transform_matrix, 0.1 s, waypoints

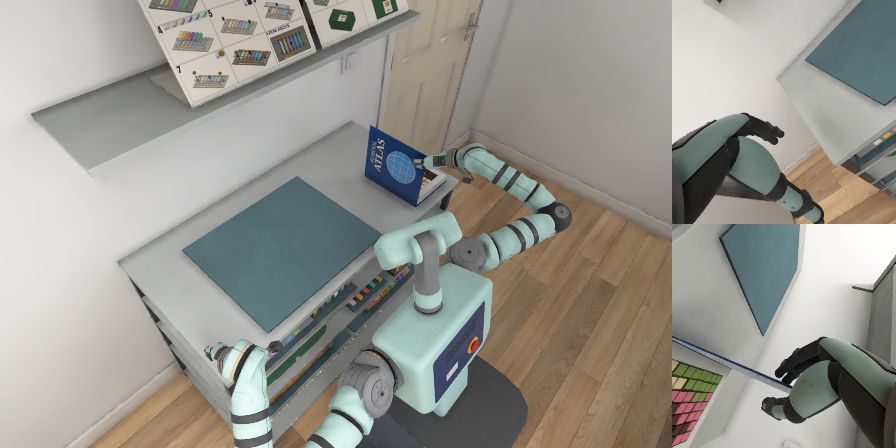R 444 -486 208, 70 -43 -57, 53 85 3, 26, tips 13 20 104, 18 59 105, 4 59 105. L 338 419 196, 0 0 -100, -100 -10 0, 81, tips 13 10 103, 18 -89 104, 3 -90 105. Base. Camera -95 571 1134, 44 -51 -74, -73 -68 3
right matrix: -0.468 0.534 0.704 0.444 0.322 0.845 -0.427 -0.486 -0.823 0.026 -0.568 0.208; gripper: 0.026; thumb: 0.013 0.020 0.104; index: 0.018 0.059 0.105; middle: 0.004 0.059 0.105
left matrix: 0.098 -0.995 0.000 0.338 -0.995 -0.098 0.000 0.419 0.000 0.000 -1.000 0.196; gripper: 0.081; thumb: 0.013 0.010 0.103; index: 0.018 -0.089 0.104; middle: 0.003 -0.090 0.105
base: 0.000 0.000 0.000

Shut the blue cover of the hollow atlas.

right matrix: -0.431 0.575 0.695 0.445 0.392 0.814 -0.429 -0.508 -0.813 0.088 -0.576 0.205; gripper: 0.030; thumb: 0.013 0.018 0.105; index: 0.018 0.060 0.105; middle: 0.004 0.061 0.105
left matrix: 0.088 -0.996 -0.002 0.337 -0.996 -0.088 -0.003 0.419 0.003 0.003 -1.000 0.197
